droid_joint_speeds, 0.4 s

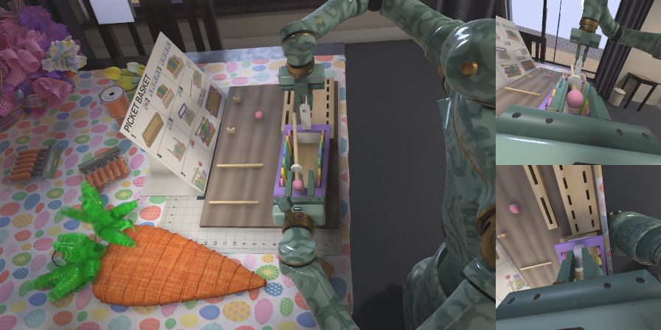R joints 118 59 -94 113 -120 117 -73, 485 -281 166, -1 -2 -100, -100 3 1, 15. L joints 63 36 -64 105 -50 35 -88, 488 -42 160, 1 -100 3, -100 -1 1, 37. Torso joints 195. Base. Camera 390 654 1011, 20 -64 -74, -98 -11 -16

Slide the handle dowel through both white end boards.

[0.00, 0.00, 0.00, 0.00, 0.00, 0.00, 0.00, 0.87, 0.00, 0.00, 0.00, 0.00, 0.00, 0.00, 0.00, 0.67, 0.000, 0.000, 0.000, 0.000]
